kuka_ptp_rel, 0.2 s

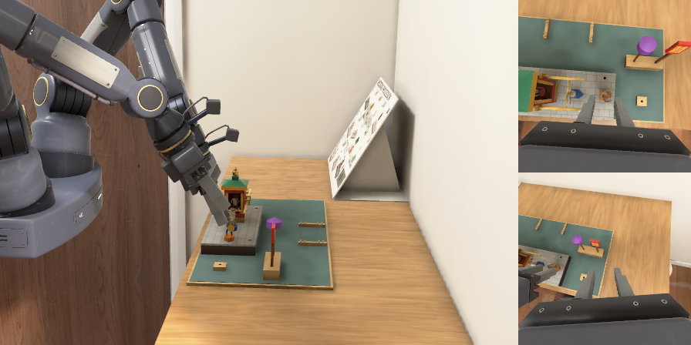R joints 64 25 59 117 120 -24 14, 490 -283 172, 55 16 -82, 29 -96 0, 35. L joints -43 57 -1 94 124 -36 86, 476 -106 83, 41 -1 -91, -2 -100 0, 34. Torso joints 523. Base. Camera 627 -1510 550, -5 96 -26, 100 6 1

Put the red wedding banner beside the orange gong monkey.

R: PTP_REL {A1 -10.74, A2 2.81, A3 -5.50, A4 -4.32, A5 -1.70, A6 -9.54, A7 8.22}
R: GRIP(41.9)
L: PTP_REL {A1 -0.15, A2 -5.73, A3 2.61, A4 1.73, A5 1.61, A6 -3.78, A7 -3.38}
